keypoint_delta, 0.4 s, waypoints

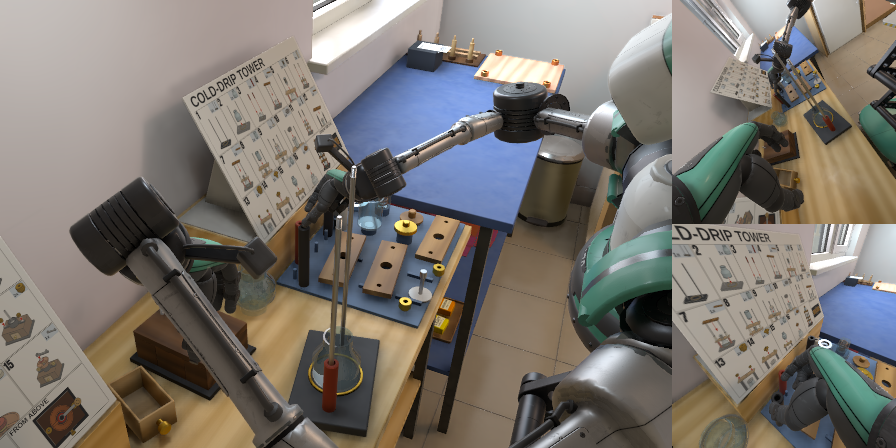R -23 607 952, -58 82 3, 5 0 100, 21, tips 15 21 124, 15 72 126, 6 44 74, -10 41 66, -22 39 60. L -117 465 494, 0 100 0, -19 0 -98, 66, tips 15 -6 124, 24 -86 125, 6 -87 126, -10 -40 66, -21 -39 60. Base. Camera 1565, 2 55 83, 100 -4 0

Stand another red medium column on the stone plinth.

R499499509501501504500501495t500500500i500500500m500499500r500500500l500500500 Lt500500500i500500500m500500500r500500500l500500500 B500500500
